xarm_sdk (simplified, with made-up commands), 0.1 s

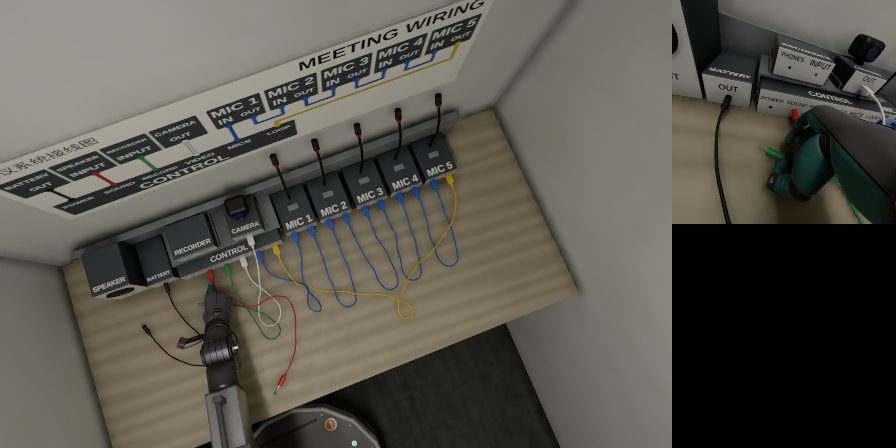R 733 -44 17, 16 30 -94, 89 -47 1, 9, tips 17 28 104, 18 68 105, 6 36 87, -9 31 78, -18 32 70. Base. Camera 560 -367 1404, 17 -7 -98, -42 -91 0
arm.set_servo_cartesian([732.7, -44.1, 16.7, 179.6, -19.9, 62.4])
arm.set_gripper_position(80)
arm.move_thumb(17.5, 28.0, 103.7)
arm.move_index(18.0, 67.6, 105.1)
arm.move_middle(6.2, 36.1, 86.6)
arm.move_ring(-8.6, 31.2, 78.3)
arm.move_little(-18.2, 32.0, 70.2)
base.move(0.0, 0.0, 0.0)

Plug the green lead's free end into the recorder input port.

arm.set_servo_cartesian([735.3, -39.6, 13.8, 179.5, -19.9, 62.2])
arm.set_gripper_position(78)
arm.move_thumb(16.8, 27.3, 103.9)
arm.move_index(17.4, 67.1, 104.5)
arm.move_middle(5.9, 36.1, 86.6)
arm.move_ring(-8.5, 31.0, 77.4)
arm.move_little(-17.7, 31.9, 70.3)
base.move(0.1, 0.0, 0.0)
